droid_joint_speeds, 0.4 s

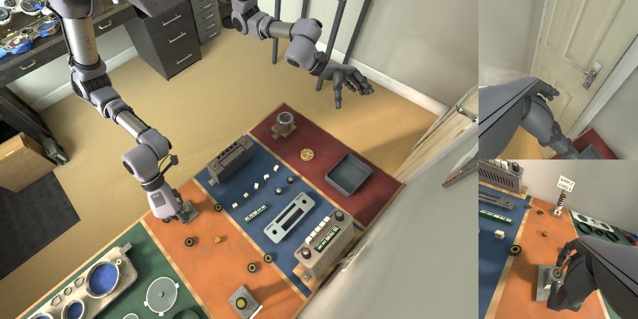R joints -26 17 110 3 -48 40, 341 -357 35, 4 18 -98, 91 -42 -4, 17, tips 16 23 109, 23 67 110, 5 43 69, -11 41 61, -27 39 55. L joints -12 7 122 153 55 -76, 495 254 191, 79 -21 -58, -26 -97 -1, 96, tips 15 12 123, 26 -105 124, 5 -106 125, -16 -106 122, -40 -102 103. Torso joints 648. Base. Camera 681 -345 778, -41 28 -87, 67 73 -8

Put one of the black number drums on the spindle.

[0.03, 0.11, 0.37, 0.05, -0.38, 0.18, 0.74, -0.001, -0.002, 0.000, 0.000, 0.008, 0.000, 0.000, 0.000, 0.009, 0.000, -0.001, 0.008, -0.001, -0.003, 0.008, 0.00, 0.00, 0.00, 0.00, 0.00, 0.00, 0.00, 0.000, 0.000, 0.000, 0.000, 0.000, 0.000, 0.000, 0.000, 0.000, 0.000, 0.000, 0.000, 0.000, 0.000, 0.000, 0.000, 0.000, 0.000, 0.000]
